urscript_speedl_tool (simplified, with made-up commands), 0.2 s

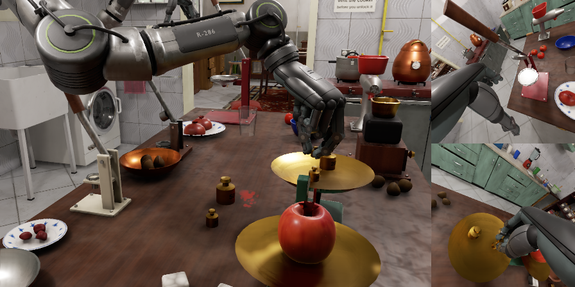R 185 233 669, -1 100 0, 81 1 -59, 4, tips 17 43 148, 29 65 150, 7 66 149, -12 51 67, -26 49 60. L -136 37 1550, 0 100 0, -90 0 -43, 114, tips 18 13 147, 25 -124 148, 5 -124 149, -15 -125 145, -33 -123 122. Camera 403, 0 32 95, 100 1 0

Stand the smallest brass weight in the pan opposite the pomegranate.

right: speedl(in_tool([0.059, 0.044, 0.065, 0.00, 0.00, -0.02]), a=5)
right: rq_move(255)
right: set_thumb([0.000, 0.000, 0.000])
right: set_index([0.000, 0.000, 0.000])
right: set_middle([0.000, 0.000, 0.000])
right: set_ring([0.000, 0.000, 0.000])
right: set_little([0.000, 0.000, 0.000])
left: speedl(in_tool([0.000, -0.002, 0.001, 0.00, 0.00, 0.00]), a=5)
left: rq_move(0)
left: set_thumb([0.000, 0.000, 0.000])
left: set_index([0.000, 0.000, 0.000])
left: set_middle([0.000, 0.000, 0.000])
left: set_ring([0.000, 0.000, 0.000])
left: set_little([0.000, 0.000, 0.000])
